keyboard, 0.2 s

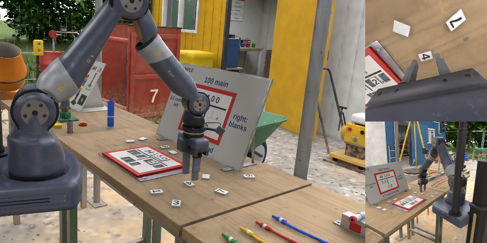R 51 444 1134, 0 100 0, 49 1 -87, 45. Base. Camera 486, 1 24 97, 100 -6 0

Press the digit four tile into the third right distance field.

> a1 f2
